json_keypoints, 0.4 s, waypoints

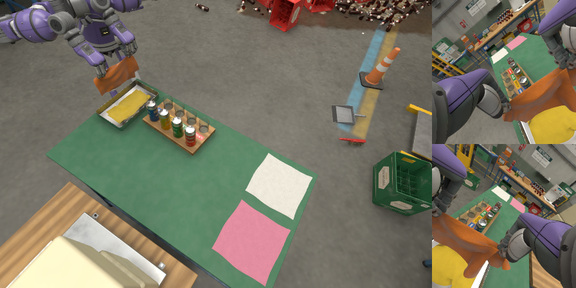R 566 -143 313, 0 0 -100, 92 40 0, 0, tips 12 36 123, 21 43 123, 4 46 125, -13 47 122. L 501 -1 314, 0 1 -100, -92 -39 -1, 0, tips 18 -36 123, 17 -48 125, 5 -42 123, -13 -47 122. Base. Camera 1479 -205 1035, -41 34 -85, 55 83 6
{"right": {"points": [566.5, -142.9, 433.0, 557.2, -146.6, 313.0, 575.6, -138.6, 313.0], "thumb": [11.9, 36.1, 123.1], "index": [20.7, 43.4, 123.1], "middle": [3.5, 46.0, 124.6], "ring": [-12.6, 46.6, 122.0]}, "left": {"points": [500.9, -1.6, 434.2, 492.1, -4.7, 314.1, 510.5, 3.1, 314.3], "thumb": [17.7, -35.7, 123.1], "index": [17.1, -48.5, 124.7], "middle": [4.8, -41.6, 123.0], "ring": [-12.8, -47.4, 121.9]}, "base": [0.0, 0.0, 0.000]}

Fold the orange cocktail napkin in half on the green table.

{"right": {"points": [568.0, -141.5, 437.0, 559.1, -145.2, 316.9, 577.4, -137.2, 317.0], "thumb": [17.5, 53.1, 116.4], "index": [19.3, 34.7, 118.7], "middle": [5.1, 40.8, 121.5]}, "left": {"points": [502.4, -0.2, 438.2, 493.9, -3.4, 318.1, 512.3, 4.5, 318.3], "thumb": [17.1, -52.4, 116.9], "index": [19.1, -34.8, 118.5], "middle": [4.9, -40.2, 122.2]}, "base": [0.0, -0.1, 0.000]}
